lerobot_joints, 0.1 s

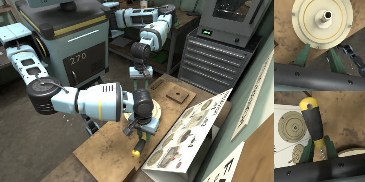R joints 102 12 -97 62 -96 80 125, 603 -88 104, 11 -5 -99, -96 -28 -9, 26. L joints 115 34 -105 117 -93 70 40, 416 96 149, 11 -12 -99, -69 -72 1, 46. Torso joints 484. Base. Camera 807 -335 694, -50 51 -69, 73 69 -2
{"right_j1.pos": 102.2, "right_j2.pos": 12.0, "right_j3.pos": -96.9, "right_j4.pos": 62.1, "right_j5.pos": -96.1, "right_j6.pos": 80.0, "right_j7.pos": 125.3, "right_grip.pos": 24, "left_j1.pos": 114.8, "left_j2.pos": 34.0, "left_j3.pos": -104.8, "left_j4.pos": 117.1, "left_j5.pos": -93.0, "left_j6.pos": 70.4, "left_j7.pos": 39.6, "left_grip.pos": 42, "t1.pos": 484.4, "forward.pos": 0.0, "left.pos": 0.0, "turn_left.pos": 0.0}

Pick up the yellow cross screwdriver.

{"right_j1.pos": 105.2, "right_j2.pos": 15.8, "right_j3.pos": -98.6, "right_j4.pos": 73.9, "right_j5.pos": -100.8, "right_j6.pos": 77.9, "right_j7.pos": 120.6, "right_grip.pos": 0, "left_j1.pos": 117.5, "left_j2.pos": 37.5, "left_j3.pos": -101.9, "left_j4.pos": 119.1, "left_j5.pos": -91.9, "left_j6.pos": 66.5, "left_j7.pos": 26.0, "left_grip.pos": 42, "t1.pos": 484.0, "forward.pos": 0.0, "left.pos": 0.0, "turn_left.pos": 0.0}
